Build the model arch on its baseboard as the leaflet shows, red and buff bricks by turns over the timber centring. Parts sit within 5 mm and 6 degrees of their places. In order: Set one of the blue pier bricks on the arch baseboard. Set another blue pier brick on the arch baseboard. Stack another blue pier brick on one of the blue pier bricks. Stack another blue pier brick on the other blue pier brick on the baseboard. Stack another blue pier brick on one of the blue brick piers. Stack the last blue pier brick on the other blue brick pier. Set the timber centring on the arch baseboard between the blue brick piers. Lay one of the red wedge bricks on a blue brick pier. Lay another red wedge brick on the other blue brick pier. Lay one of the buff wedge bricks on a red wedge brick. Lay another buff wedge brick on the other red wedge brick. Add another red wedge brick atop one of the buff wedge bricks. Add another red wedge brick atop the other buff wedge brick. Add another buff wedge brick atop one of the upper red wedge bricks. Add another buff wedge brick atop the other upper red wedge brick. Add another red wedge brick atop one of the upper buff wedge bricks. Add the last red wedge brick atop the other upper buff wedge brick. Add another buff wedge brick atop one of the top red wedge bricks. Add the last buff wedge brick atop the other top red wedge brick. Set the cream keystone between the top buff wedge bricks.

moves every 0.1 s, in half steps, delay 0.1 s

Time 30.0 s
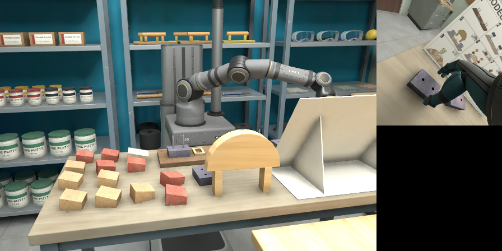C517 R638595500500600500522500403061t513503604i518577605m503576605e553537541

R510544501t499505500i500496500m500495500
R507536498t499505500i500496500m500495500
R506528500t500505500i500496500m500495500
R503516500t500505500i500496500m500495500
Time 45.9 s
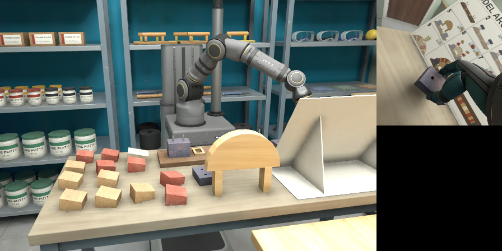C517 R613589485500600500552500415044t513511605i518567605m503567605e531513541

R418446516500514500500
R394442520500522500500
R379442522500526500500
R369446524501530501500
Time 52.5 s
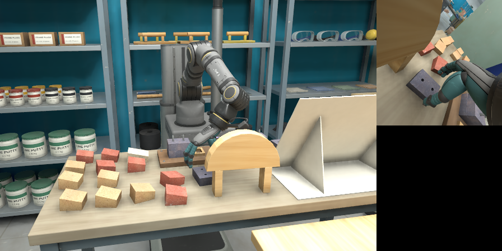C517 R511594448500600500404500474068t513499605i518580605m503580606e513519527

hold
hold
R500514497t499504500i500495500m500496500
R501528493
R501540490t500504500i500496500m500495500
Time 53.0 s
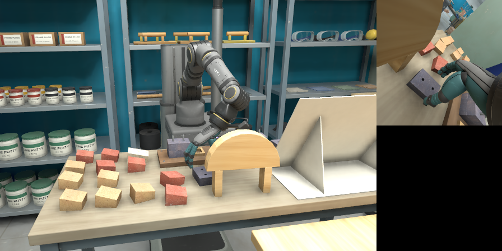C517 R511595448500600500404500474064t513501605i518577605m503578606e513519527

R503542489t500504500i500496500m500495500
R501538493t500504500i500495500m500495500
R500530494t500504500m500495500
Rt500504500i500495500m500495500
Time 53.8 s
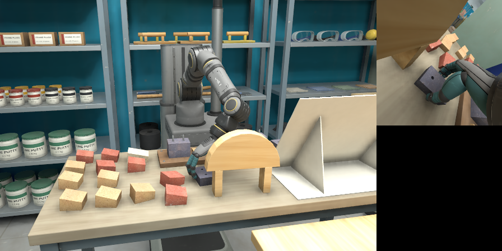C517 R511602446500600500404500474048t513509605i518570605m503570605e514524523

Rt501520497i500486499m500491499
Rt502527494i500482497m500489498
R500498500
R500488500t502528494i499481497m501488498
R500474500
R499454499
R497436500
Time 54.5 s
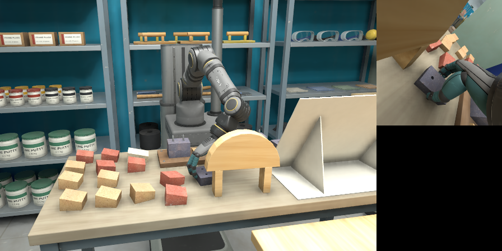C517 R512601446500600500404500473044t513510605i518567605m504567606e514523524

R497432500499502499500
R499440501
R500460500
R500478500
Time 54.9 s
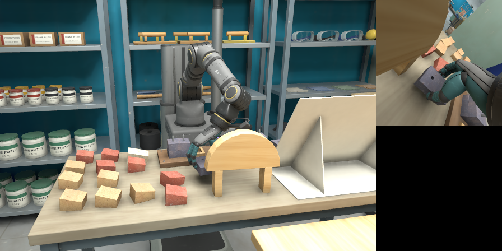C517 R512592446500600500403500474044t513510605i518567605m504567606e513520526

hold
hold
hold
hold
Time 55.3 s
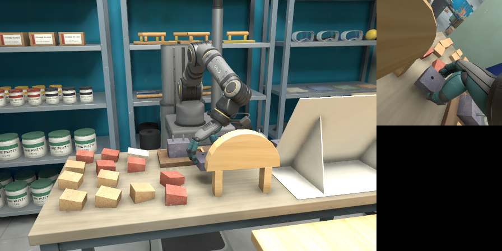C517 R512590446500600500403500474044t513510605i518567605m504567606e513520527

R492486511500498500500
R485474524500492500500
R475462543500472500500
R469460556500450500500
R465460569500428500500
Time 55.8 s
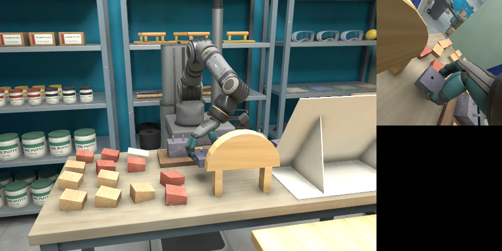C517 R510587449500600500405500468044t513510605i518567605m504567606e511513533

R462462574500414500500
R462464577499408501500
R462466574500408503500
R466470570501414501500
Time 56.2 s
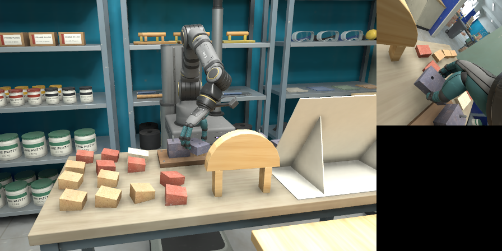C517 R505582458500600499423500436044t513510605i518567605m504567606e506503547

R470474560501424501500
R474478550500436500500
R477480541500446500500
R478482534500454500500
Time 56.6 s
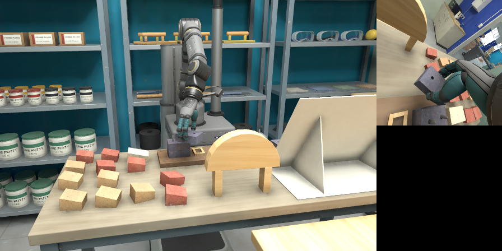C517 R500578468500600500456500410044t513510605i518567605m504567606e504497563

R479484530500458500500
R482484527499460501500
R482486527499462501500
R485486527500462500500
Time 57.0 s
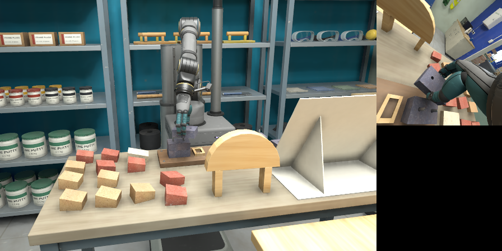C517 R497576474500600499480500402044t513510605i518567605m504567606e504496572

R484486529500462500500
R484486531500458500500
R481486534500456500500
R481496537500462500500
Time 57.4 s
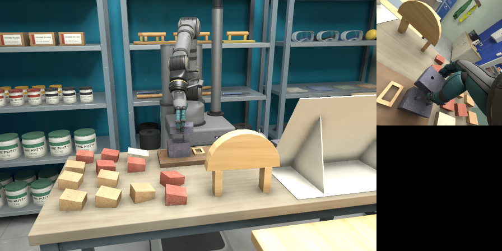C517 R495574478500600499500499400044t513510605i518567605m504567606e503496576

R481506534500470500500
R485514524
R492516514500490500500
R496512504
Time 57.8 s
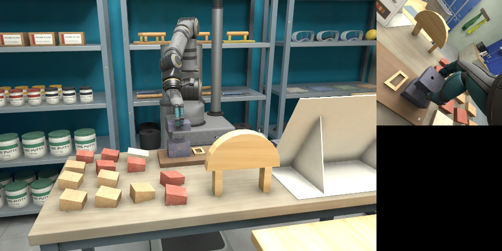C517 R492574483500600499515499401044t513510605i518567605m504567606e503496578

hold
hold
hold
hold
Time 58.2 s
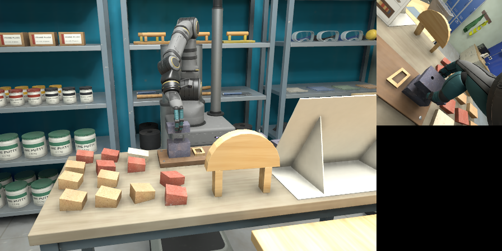C517 R492576484500600499517499401044t513510605i518567605m504567606e502496578

R499506499
R499512499
R499520499
R499524499
R501528499
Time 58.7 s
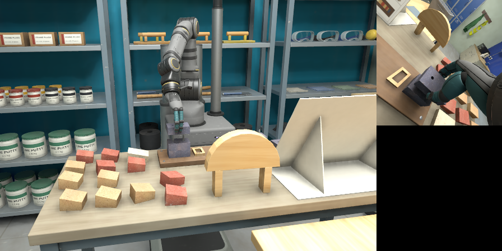C517 R492577484500600499517499401044t513510605i518567605m504567606e502496577

R500532497
R501532499
R499530499
R499520499
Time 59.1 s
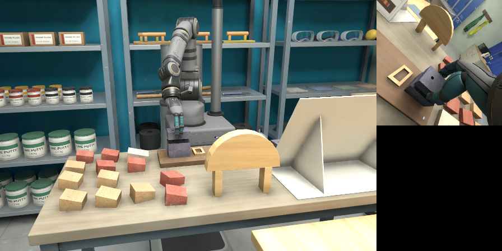C517 R492583483500600499517499401044t513510605i518567605m504567606e502496574

hold
R500504500
hold
hold
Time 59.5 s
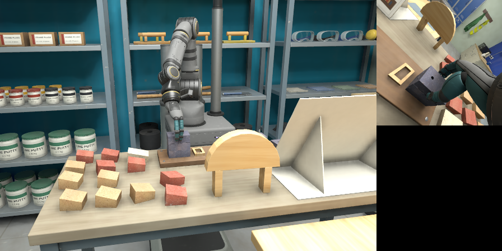C517 R492585483500600499517499401044t513510605i518567605m504567606e502496573

hold
R499502499t501515498i500491499m500494499
Rt499500500i500499500m500499500
Rt500499500i500501500m500501500
R499496499t500499500i500502500m500502500
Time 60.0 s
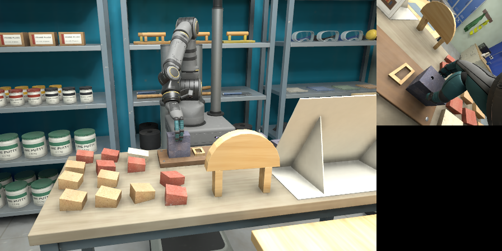C517 R492585483500600499517499401047t513509605i518568606m504568606e502496573

R500482500t500499500i500502500m500502500
R504464499t500498500i500503500m500503500
R528450494t500492500i500507500m500508500
R559444488t500491500i500510500m500510500
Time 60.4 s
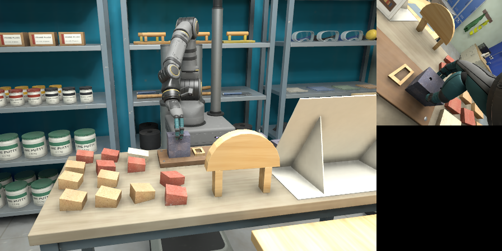C517 R492581483500600499516499401055t513505605i518572606m504573606e502496575

R597454480i500507500
R627468475500498500500t500497500
R644482472
R652492472500496500500
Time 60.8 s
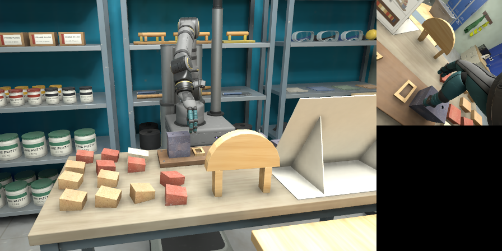C517 R506576481500600499517499401069t513498605i518579606m504580606e503496577

R654500470t500501500
R655504471
R657506476500496497500
R657508481
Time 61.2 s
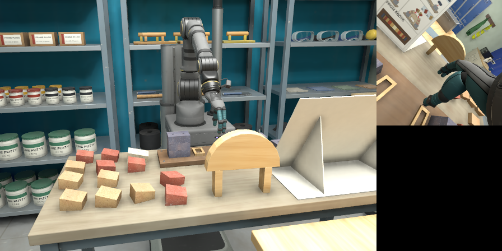C517 R528575477499600500518500402068t513499605i518579606m504580606e506496573

R657512490
R656514500499498499500
R654518512499498499500
R650522528499496499500
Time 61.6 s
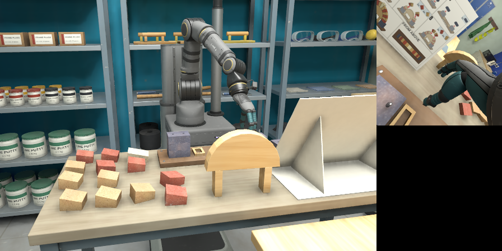C517 R552577476499600500520500402068t513499605i518579606m504580606e508497564

R641528550
R630532570
R611536593499496499500
R594540610
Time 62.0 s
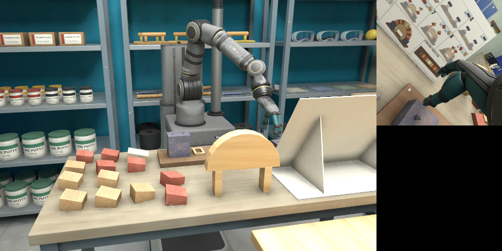C517 R575582485500600500522500402068t513499605i518579606m504580606e515500557

R577544619
R566546616501498499500e523504505
R551546597
R540542571
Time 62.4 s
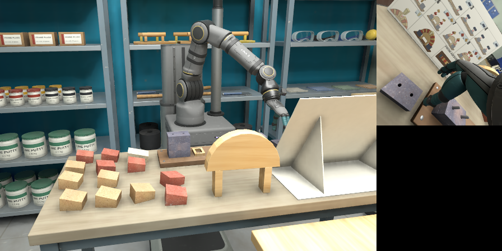C517 R586589502500600499523499403068t513499605i518579606m504580606e519500558

R523534542
R513526521
hold
R501508501
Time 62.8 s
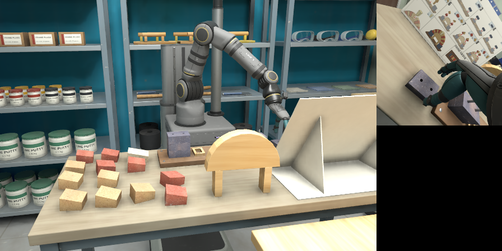C517 R589594508500600500523500403068t513499605i518579606m504580606e521501557

hold
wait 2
R500514500t500501500i500498500m500498500
R504528501t500503500i500496500m500496500
R507540501t500503500
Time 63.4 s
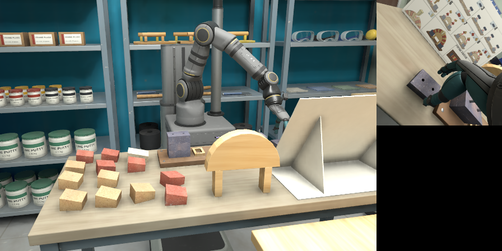C517 R590595508500600500523500403066t513500605i518578606m504579606e522502556

R510542501t500503500i500496500m500496500
R507536501t500503500i500496500m500495500
R504528501t500503500i500496500
R501518501t500503500i500496500m500495500
